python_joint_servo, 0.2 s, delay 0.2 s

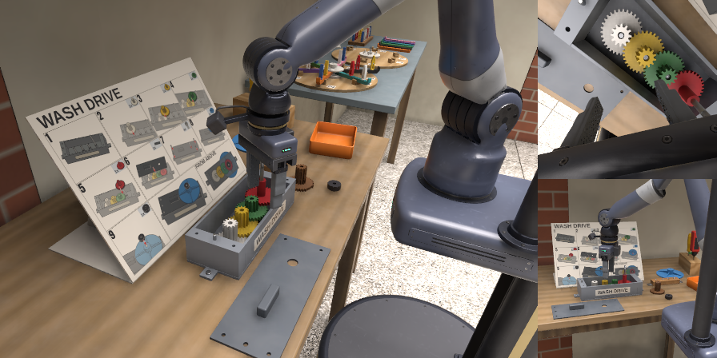R joints -44 35 88 0 57 -13, 387 310 116, 0 0 -100, 84 -55 1, 66. Torso joints 496. Base. Camera 154 855 493, 33 -79 -51, -91 -41 4
arm.servo_j([-0.761, 0.607, 1.536, -0.007, 0.997, -0.227])
arm.gripper.move(0.066)
torso.move(0.496)
base.move(0.000, 0.000, 0.000)

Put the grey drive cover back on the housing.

arm.servo_j([-0.945, 0.739, 1.431, -0.004, 0.975, 0.529])
